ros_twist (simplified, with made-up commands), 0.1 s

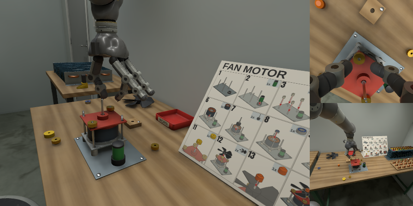R 495 -375 947, 2 -4 -100, 44 -89 4, 29, tips 0 -27 176, 30 122 159, 0 25 178, -30 124 158. Camera 223 -852 1111, 66 67 -33, 73 -69 5

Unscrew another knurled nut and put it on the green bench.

twist: {linear: {x: -0.007, y: -0.007, z: -0.066}, angular: {x: 0.00, y: 0.00, z: 0.00}}
gripper: {position: 0.029}
thumb: {thumb_x: 0.000, thumb_y: 0.000, thumb_z: 0.000}
index: {index_x: 0.000, index_y: 0.000, index_z: 0.000}
middle: {middle_x: 0.000, middle_y: 0.000, middle_z: 0.000}
ring: {ring_x: 0.000, ring_y: 0.000, ring_z: 0.000}
